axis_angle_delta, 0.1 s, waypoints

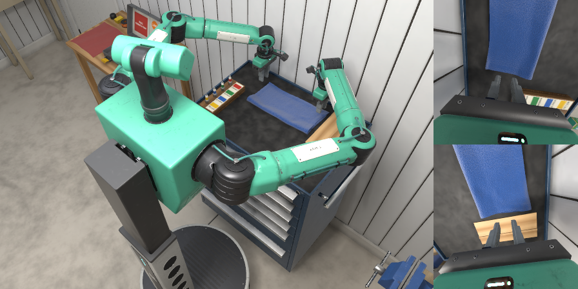R 704 -168 1060, -1 0 -100, 100 -1 -1, 25. L 706 132 1061, 0 0 -100, -100 1 0, 24. Base. Camera -299 -613 2175, 41 46 -79, 68 -73 -7

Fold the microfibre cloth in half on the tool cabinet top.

right position: 2.7 0.3 -1.9; rotation: -0.12 0.08 -0.99 0.1; gripper: 3.3
left position: 1.9 -0.1 -1.9; rotation: -0.45 0.87 -0.17 0.7; gripper: 3.3
base: 0.0 0.0 0.0
